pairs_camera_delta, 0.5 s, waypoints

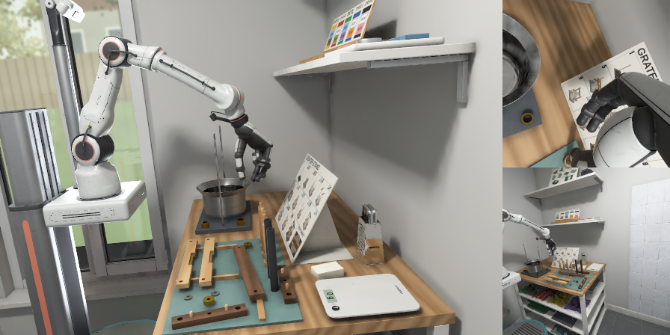R -6 30 1377, -8 100 -3, 78 8 62, 38, tips 22 37 176, 34 96 178, 9 96 178, -14 57 94, -30 55 84. Base. Camera 554, -8 -97 -21

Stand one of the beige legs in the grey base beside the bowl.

position x=+39 y=+73 z=-80 rotation rx=+14.1 ry=-20.8 rz=-11.2 grip=-1 thumb thumb_x=+0 thumb_y=+0 thumb_z=+0 middle middle_x=+0 middle_y=+0 middle_z=+0 ring ring_x=+0 ring_y=+0 ring_z=+0 little little_x=+0 little_y=+0 little_z=+0 | base forward=+0 left=+0 turn_left=+0.0
